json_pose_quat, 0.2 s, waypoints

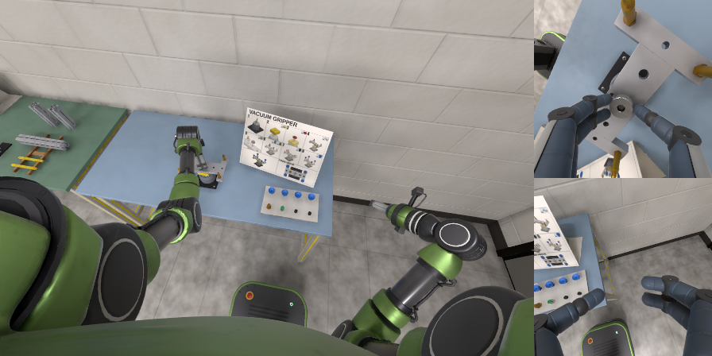R 443 -330 332, 59 -13 -80, -20 -98 1, 44, tips 0 -31 129, 12 30 131, -12 30 131. L 631 422 132, -11 -7 -99, 85 52 -13, 30, tips 0 24 144, 12 -23 146, -12 -24 147. Base. Camera 101 13 969, 51 9 -85, 18 -98 0
{"right": {"position": [0.443, -0.330, 0.332], "rotation": [0.036, 0.943, -0.096, 0.318], "gripper": 0.044, "thumb": [0.000, -0.031, 0.129], "index": [0.012, 0.030, 0.131], "middle": [-0.012, 0.030, 0.131]}, "left": {"position": [0.631, 0.422, 0.132], "rotation": [0.032, -0.488, -0.870, 0.059], "gripper": 0.030, "thumb": [0.000, 0.024, 0.144], "index": [0.012, -0.023, 0.146], "middle": [-0.012, -0.024, 0.147]}, "base": [0.000, 0.000, 0.000]}

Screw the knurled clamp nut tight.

{"right": {"position": [0.443, -0.329, 0.332]}, "left": {"position": [0.630, 0.422, 0.134], "rotation": [0.028, -0.426, -0.902, 0.062], "gripper": 0.029, "thumb": [0.000, 0.023, 0.144], "index": [0.012, -0.022, 0.146]}}
